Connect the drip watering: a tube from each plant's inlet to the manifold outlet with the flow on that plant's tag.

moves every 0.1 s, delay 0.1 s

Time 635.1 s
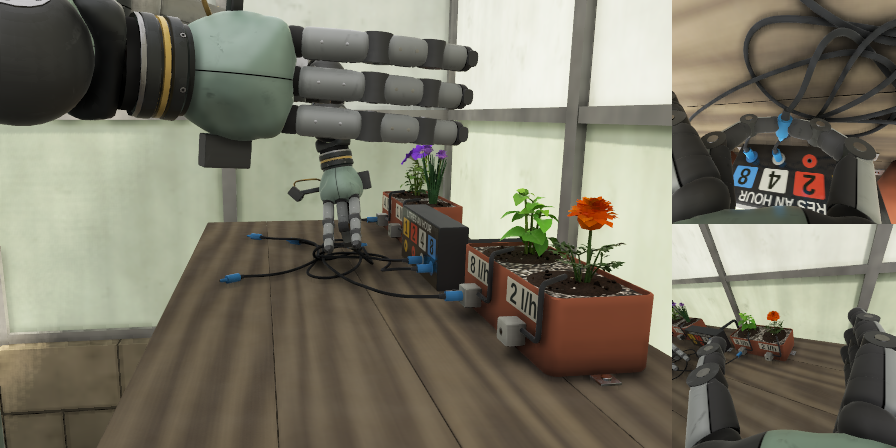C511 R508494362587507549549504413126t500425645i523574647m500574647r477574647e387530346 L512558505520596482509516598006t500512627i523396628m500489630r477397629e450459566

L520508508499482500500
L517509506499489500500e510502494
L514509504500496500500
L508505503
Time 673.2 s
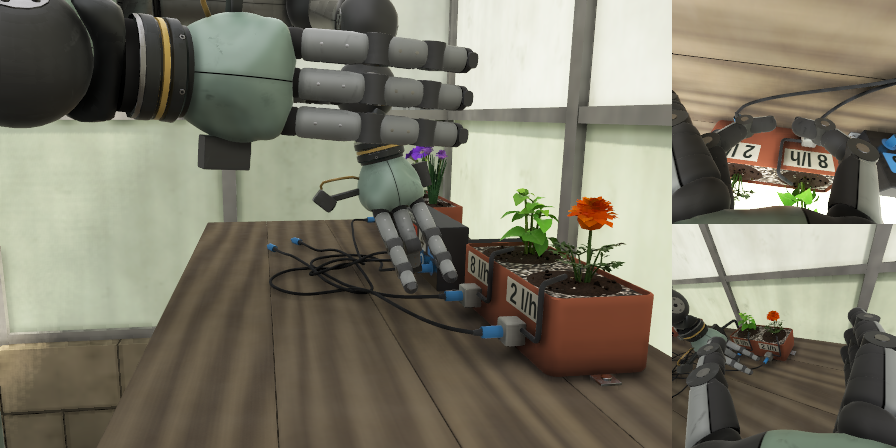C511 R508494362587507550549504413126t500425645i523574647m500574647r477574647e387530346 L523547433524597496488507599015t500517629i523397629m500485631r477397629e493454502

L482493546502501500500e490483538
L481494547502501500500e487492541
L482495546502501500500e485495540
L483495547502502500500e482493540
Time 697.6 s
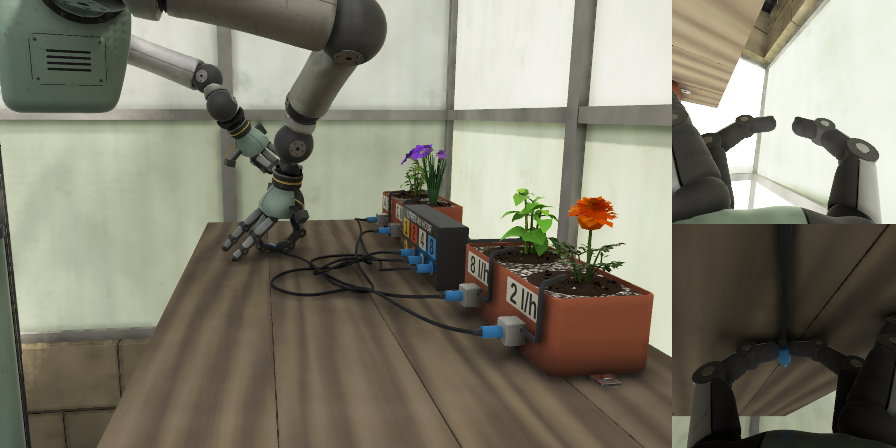C511 R469568543479596519419494441007t500487627i523600631m500511629r477598633e506469465 L461538642551576539439500580015t500517629i523397629m500485631r477397629e356452636

Rr500494505
Rt500523483i500492506r500493505
Ri500504496r500506495
Ri500508493r500511490
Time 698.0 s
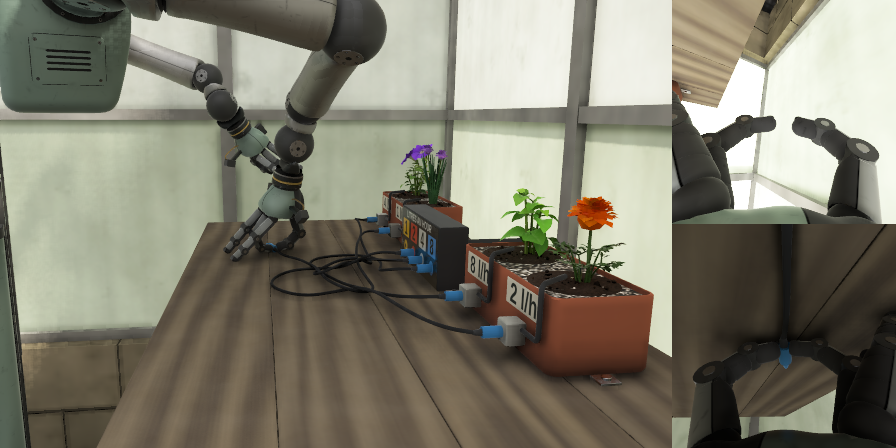C511 R469568543478596518419493441006t500488627i523599632m500512630r477592638e506469466 L461538642551576539439500580015t500517629i523397629m500485631r477397629e356452636

Ri500508492
Ri500504497
Ri500500501
Ri500497503
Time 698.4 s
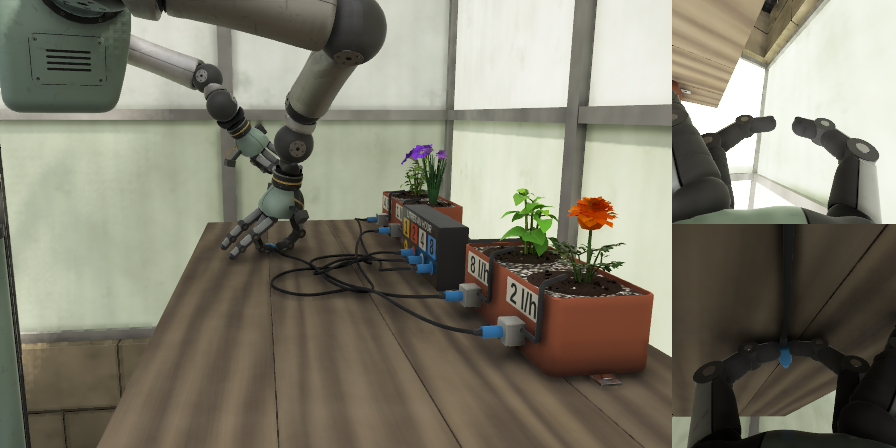C511 R469568543479596519419494441006t500488627i523606626m500512630r477603628e506469465 L461538642551576539439500580015t500517629i523397629m500485631r477397629e356452636

hold
hold
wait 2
R501492498500501500500
R503484497500503500500
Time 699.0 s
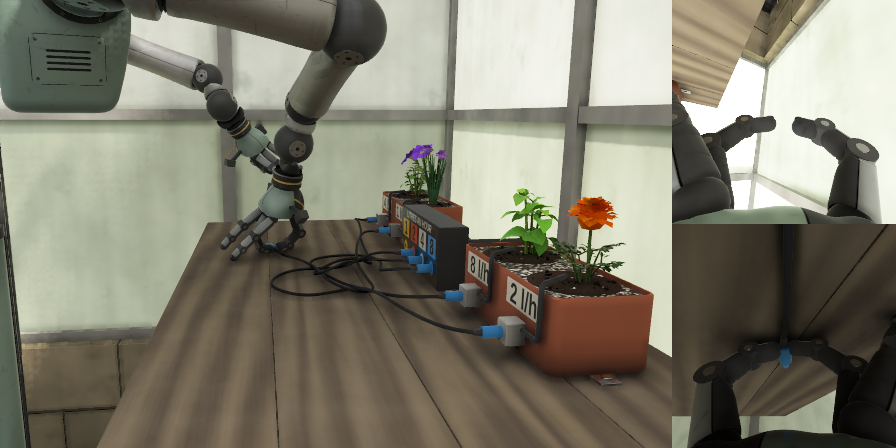C511 R469568543479596519419494442006t500488628i523603629m500512630r477603628e506469465 L461538642551576539439500580015t500517629i523397629m500485631r477397629e356452636

R506480496500508500500
R509481495500515500500
R515483492500521501500
R519486490499524501500
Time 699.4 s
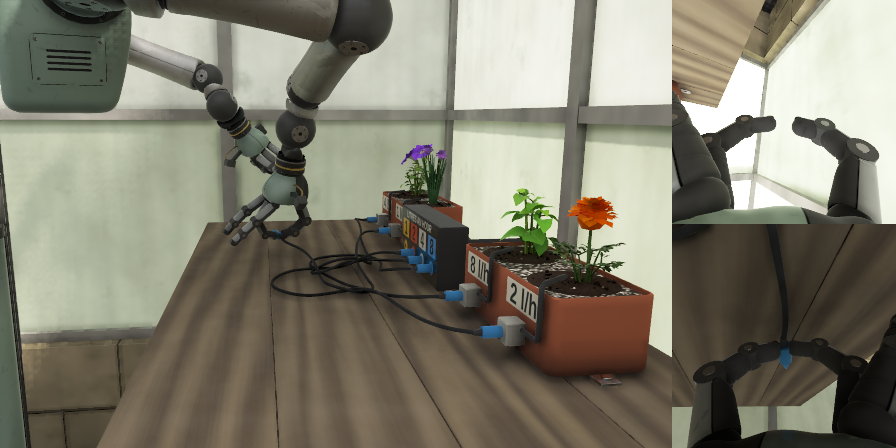C511 R472560542482596522410494456006t500488628i523603629m500512630r477603628e507465462 L461538642551576539440500580015t500517629i523397629m500485631r477397629e356452636

R520490490499525501500
R520493491499525501500
R520496490499526502500
R519498491500526501500e501500487
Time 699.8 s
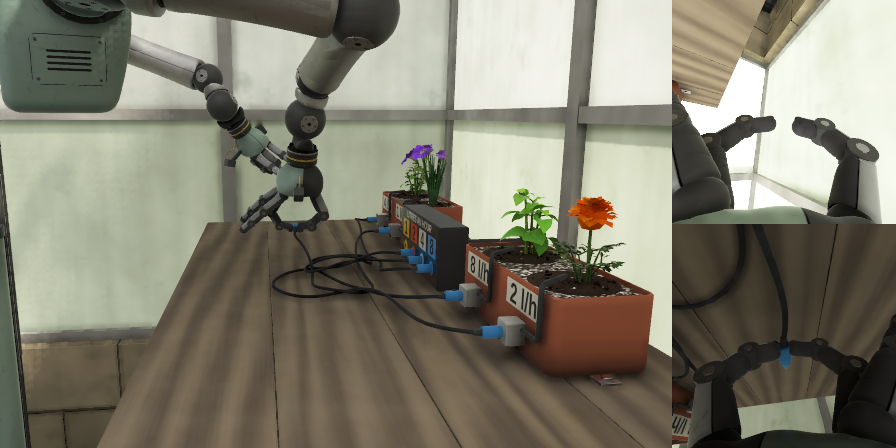C511 R482556538490596525401491493006t500488628i523603629m500512630r477603628e509465453 L462538642551576539440500580015t500517629i523397629m500485631r477397629e356452636

R518499491500525501500
R518499490500525501500
R518499490500526502500
R518500491500526502500
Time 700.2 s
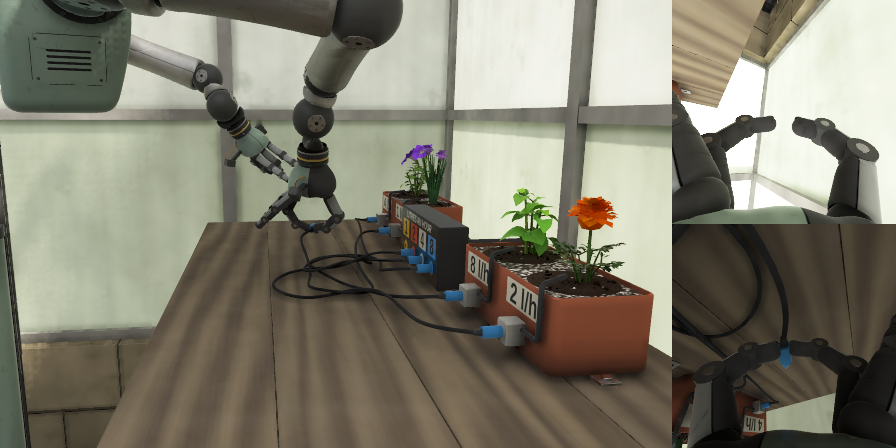C511 R491556534499596527407489536006t500488628i523603629m500512630r477603628e509466445 L461538642551576539440500580015t500517629i523397629m500485631r477397629e356452636

R518500491500526501500
R518501491501526501500
R518501491501525501500
R519501491501526501500e500500496
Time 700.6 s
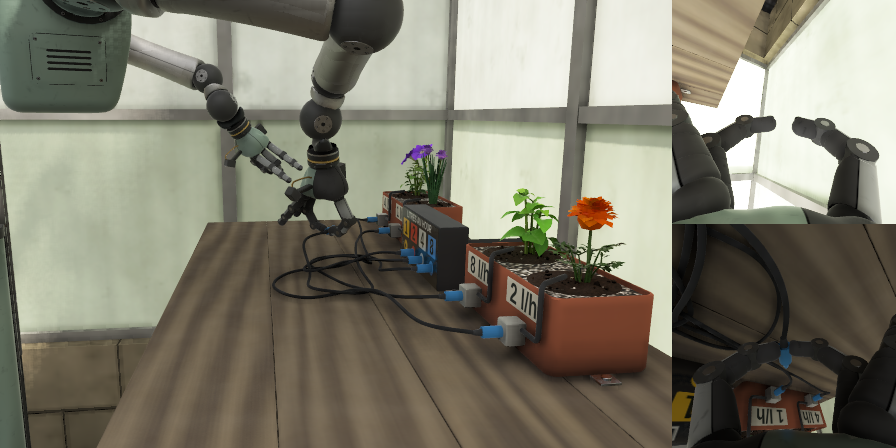C511 R499557530507596527428486568006t500488628i523603629m500512630r477603628e508468442 L461538642551576539440500580015t500517629i523397629m500485631r477397629e356452636

R520502491501526501500
R521503491501525501500
R521504491501525501500
R522505491501525501500
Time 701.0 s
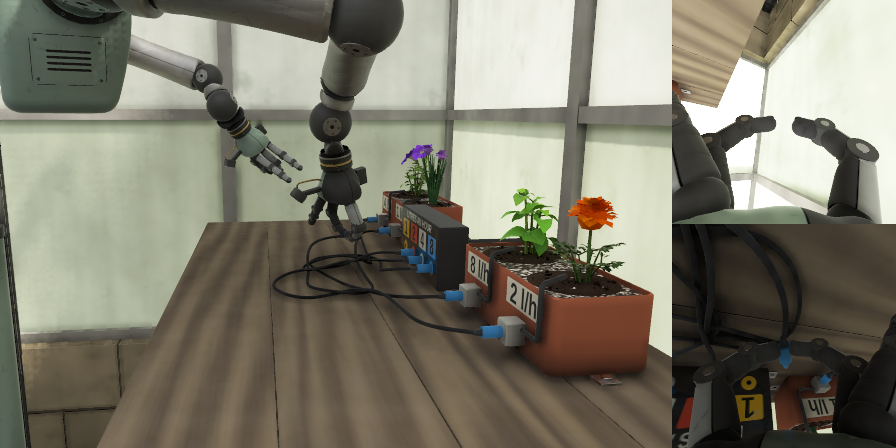C511 R508558527514596524456485588006t500488628i523603629m500512630r477603628e508468440 L461538642551576539439500580015t500517629i523397629m500485631r477397629e356452636

R522506491501523501500
R521507493501519500500
R518508496501512500500
R515508498501505500500
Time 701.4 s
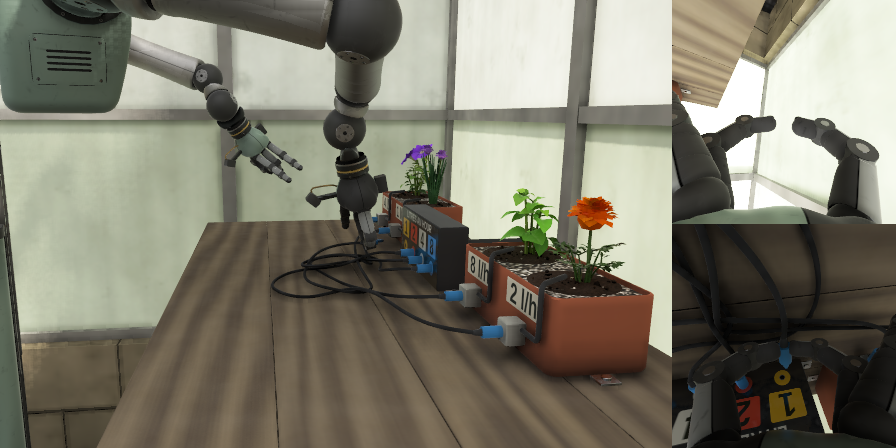C511 R517561524520596519485483598006t500488628i523603629m500512630r477603628e508470440 L461538642551576539440500580015t500517629i523397629m500485631r477397629e356452636

R509505499
hold
R499499499
hold
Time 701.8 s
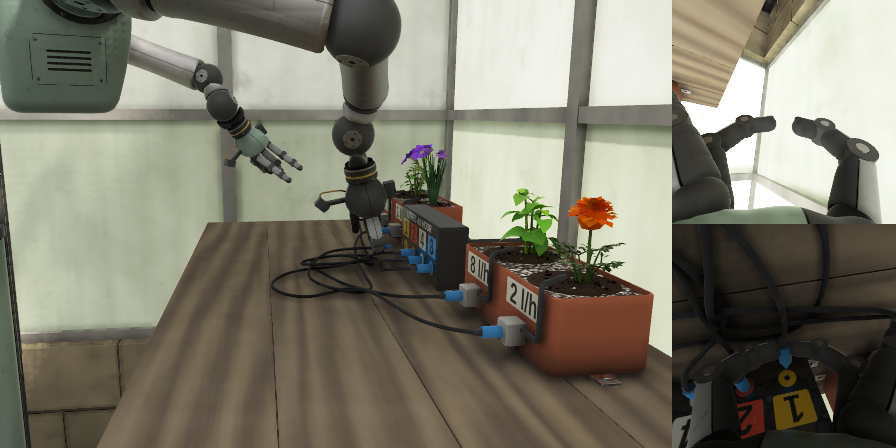C511 R520563524520596520488483598006t500488628i523603629m500512630r477603628e508472440 L461538642551576539439500580015t500517629i523397629m500485631r477397629e356452636

R500499499500500500500
R504499499500500502500
R509498500499499504500
R511497500499499504500
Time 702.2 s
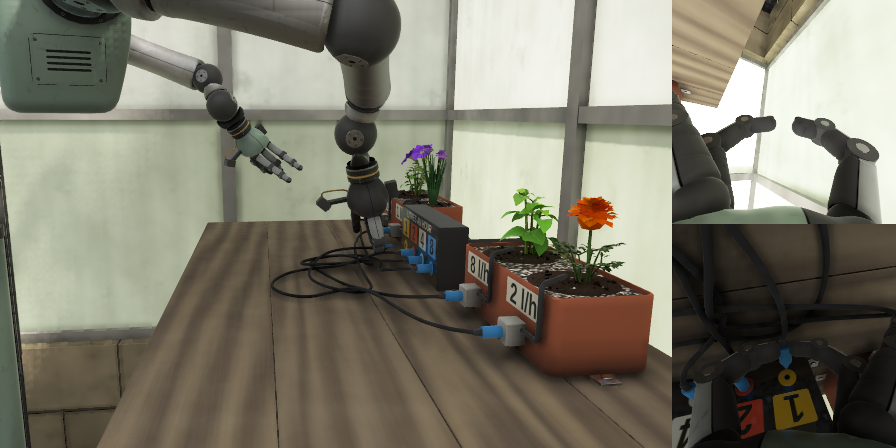C511 R522563524517597519488483598006t500488628i523603629m500512630r477603628e508471440 L461538642551576539439500580015t500517629i523397629m500485631r477397629e356452636

R509498500500499503500
R508499500
R507499500500500501500
R506499500
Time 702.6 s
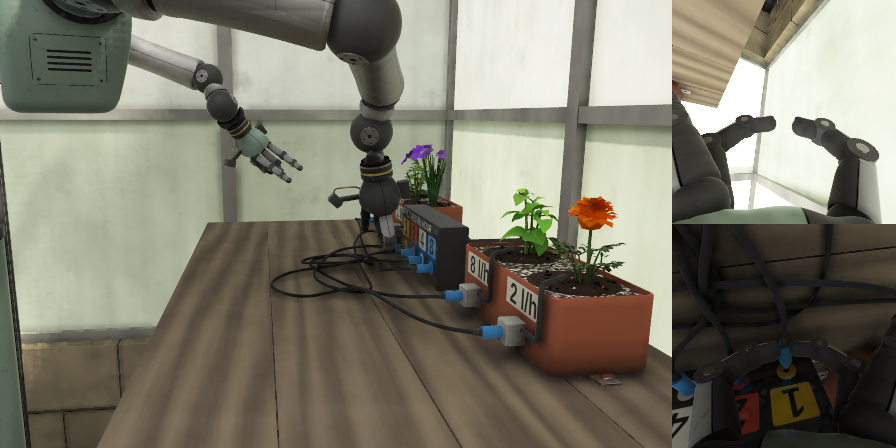C511 R526563525514597519487483598006t500488628i523603629m500512630r477603628e508471441 L462538642551576539440500580015t500517629i523397629m500485631r477397629e356452636

R505499499
R505499499
R505499499
R507498499
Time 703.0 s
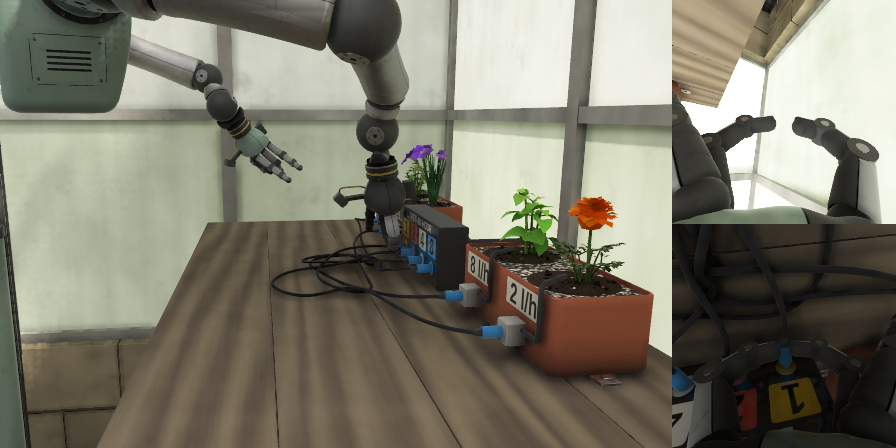C511 R528563525513597519487483598006t500488628i523603629m500512630r477603628e508470442 L461538642551576539439500580015t500517629i523397629m500485631r477397629e356452636

R510498499e501495504
R513498500
R513497500
R515497500
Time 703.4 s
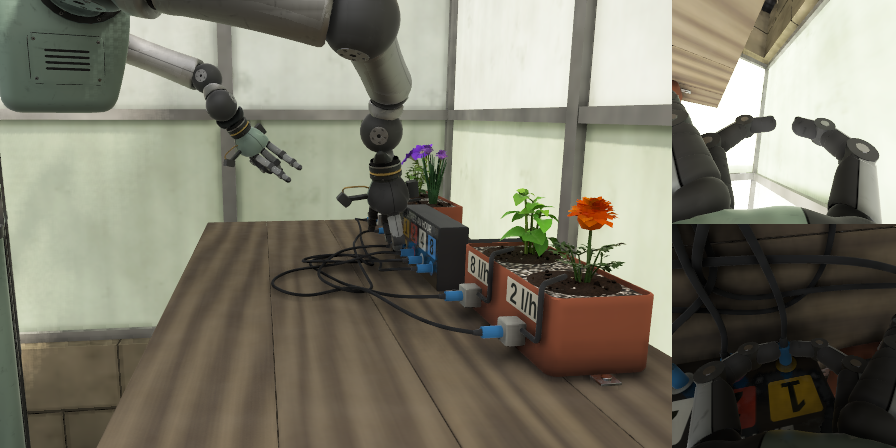C511 R529563525513597518487483598006t500488627i523603629m500512630r477603628e508469443 L461538642551576539439500580015t500517629i523397629m500485631r477397629e356452636

R517497500
R516497500
hold
Rm500472479
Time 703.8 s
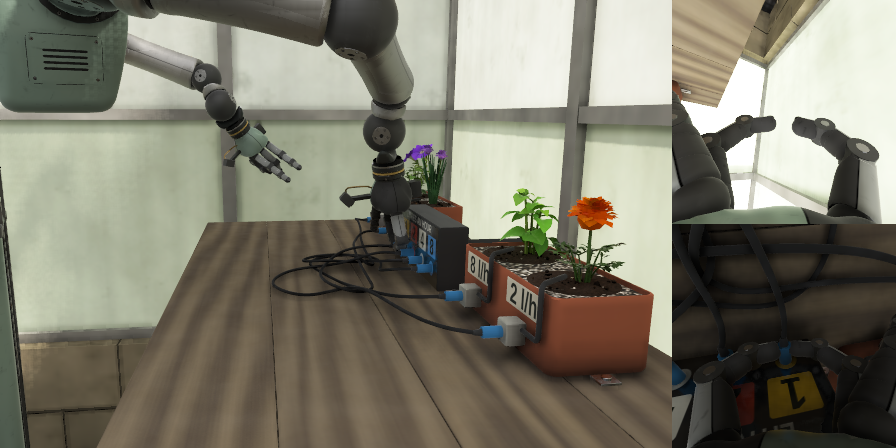C511 R531563525514597519486483598006t500488628i523603629m500512630r477603628e508469443 L461538642551576539439500580015t500517629i523397629m500485631r477397629e356452636

Rr500498503
Rr500495505
R506498499r500493507
R501499499r500495505
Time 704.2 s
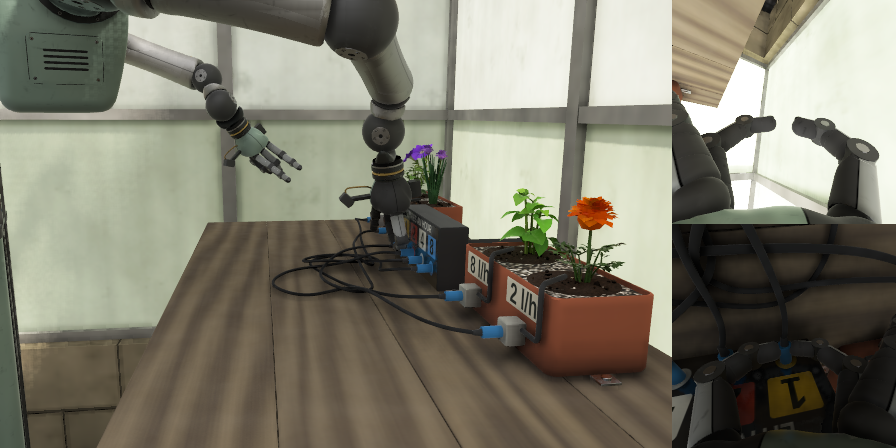C511 R530563525515597519486483598006t500488628i523603629m500512630r477601631e508469443 L461538642551576539439500580015t500517629i523397629m500485631r477397629e356452636

R498500499r500499501
R496500499
R496500498
hold
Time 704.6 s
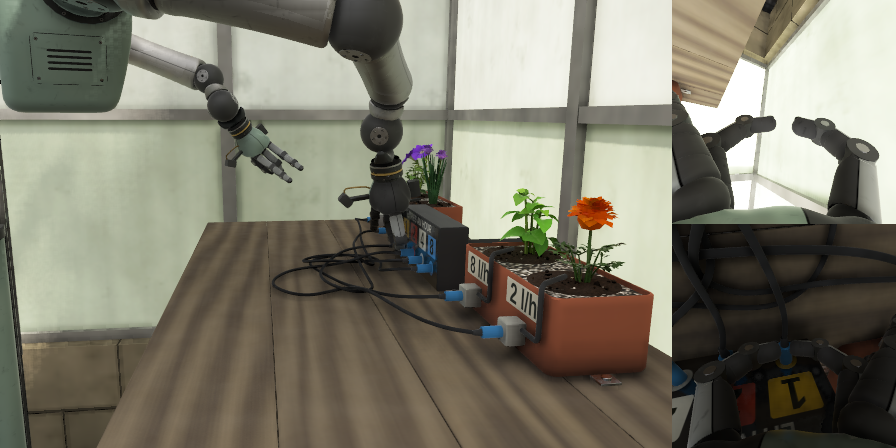C511 R530563525515597519487483598006t500488628i523603629m500512630r477599632e508469442 L462538642551577539440500580015t500517629i523397629m500485631r477397629e356452636

hold
R498499499t500512492m500483491r500502498
R499499499t500500499m500499500r500501500
Rt500499500
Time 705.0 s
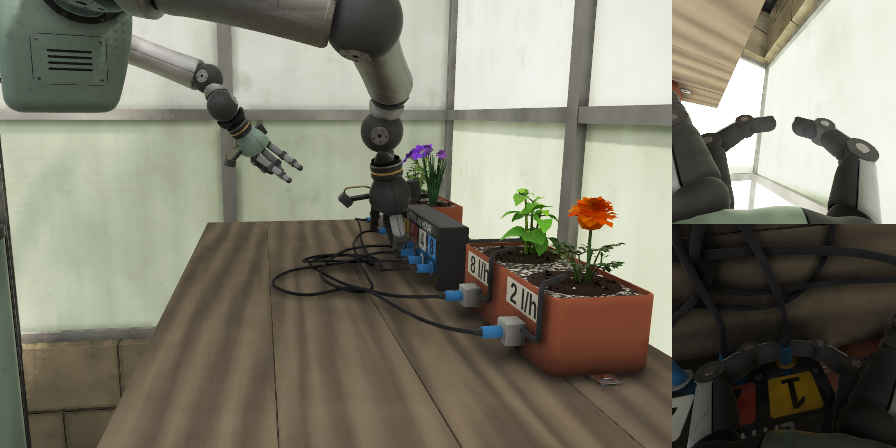C511 R530562525514597519487483598008t500488628i523603629m500513631r477599632e508469442 L462538642551576539439500580015t500517629i523397629m500485631r477397629e356452636

R499499499m500500499
R498498499t500499500r500502498
R496496498m500500499r500504497
R492490498500500499500t500495500m500504500r500500501
